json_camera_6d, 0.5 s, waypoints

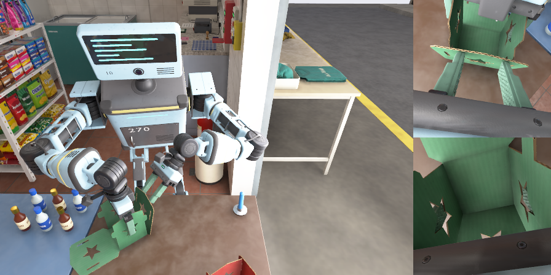R -272 272 867, 0 82 57, -61 -45 65, 102. L -195 192 886, -60 80 -2, -61 -45 65, 46. Base. Camera 1606, 0 -82 -57
{"right": {"position": [-0.272, 0.272, 0.867], "rotation": [-0.790, 0.354, -0.500, -0.613, -0.452, 0.648], "gripper": 0.102}, "left": {"position": [-0.195, 0.192, 0.886], "rotation": [-0.514, -0.400, -0.759, -0.613, -0.447, 0.651], "gripper": 0.046}, "base": [0.000, 0.000, 0.000]}

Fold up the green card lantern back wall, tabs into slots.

{"right": {"position": [-0.271, 0.276, 0.870], "rotation": [-0.789, 0.350, -0.504, -0.614, -0.451, 0.648], "gripper": 0.102}, "left": {"position": [-0.220, 0.203, 0.869], "rotation": [-0.444, -0.488, -0.751, -0.612, -0.447, 0.652], "gripper": 0.046}, "base": [0.000, 0.000, 0.000]}
